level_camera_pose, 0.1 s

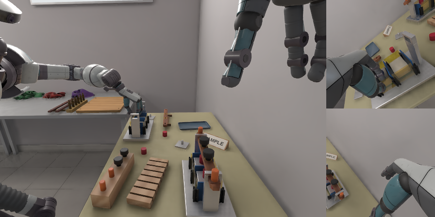R 153 31 247, 0 100 0, 93 0 37, 119, tips 21 -14 152, 30 130 154, 6 130 155. L -181 372 978, 2 100 4, -100 2 7, 2, tips 22 -46 153, 33 -69 154, 9 -68 154. Base. Camera 461, -1 32 95, 100 2 0
R538508312500600500593500537119t500500500i500500500m500500500 L455593494502600504400502507002t500500500i500500500m500500500 B500500500

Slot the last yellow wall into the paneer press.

L455593494502600504400502507003t500501500i500499500m499499500
